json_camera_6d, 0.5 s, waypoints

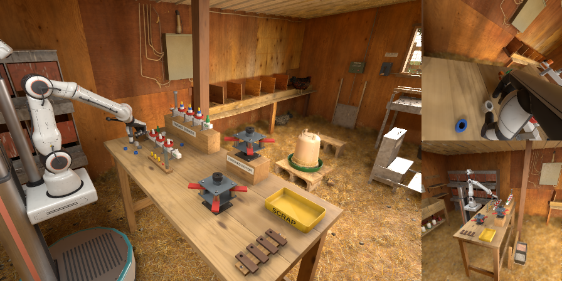R -517 3 1520, 0 89 45, 10 -44 89, 26, tips 23 33 154, 23 99 156, 9 62 105, -14 57 94, -30 55 84. Base. Camera 1522, 0 -91 -41
{"arm": {"position": [-0.517, 0.003, 1.520], "rotation": [-0.995, -0.045, 0.092, 0.103, -0.444, 0.890], "gripper": 0.026, "thumb": [0.023, 0.033, 0.154], "index": [0.023, 0.099, 0.156], "middle": [0.009, 0.062, 0.105], "ring": [-0.014, 0.057, 0.094], "little": [-0.030, 0.055, 0.084]}, "base": [0.000, 0.000, 0.000]}

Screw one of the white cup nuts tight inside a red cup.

{"arm": {"position": [-0.517, 0.010, 1.527], "rotation": [-0.995, -0.046, 0.093, 0.103, -0.445, 0.890], "gripper": 0.021, "thumb": [0.024, 0.038, 0.154], "index": [0.024, 0.094, 0.156], "middle": [0.009, 0.062, 0.105], "ring": [-0.014, 0.057, 0.094], "little": [-0.030, 0.055, 0.084]}, "base": [0.000, 0.000, 0.000]}
